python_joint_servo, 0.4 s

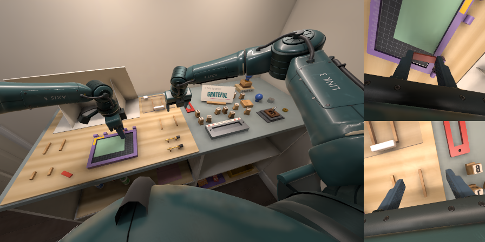R joints 104 27 -118 88 -97 58 -115, 579 -132 950, 37 -1 -93, 0 -100 1, 80. L joints 102 26 -119 85 -77 68 -25, 514 139 921, 0 0 -100, 98 19 1, 43. Torso joints 412. Base. Camera 107 -22 1342, 68 -20 -71, -28 -96 0
right.servo_j([1.817, 0.468, -2.068, 1.543, -1.697, 1.020, -2.003])
right.gripper.move(0.080)
left.servo_j([1.783, 0.462, -2.077, 1.491, -1.338, 1.184, -0.439])
left.gripper.move(0.043)
torso.move(0.412)
base.move(0.000, 0.000, 0.000)

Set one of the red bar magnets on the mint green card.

left.servo_j([1.769, 0.542, -2.097, 1.602, -1.398, 1.157, -0.588])
left.gripper.move(0.038)
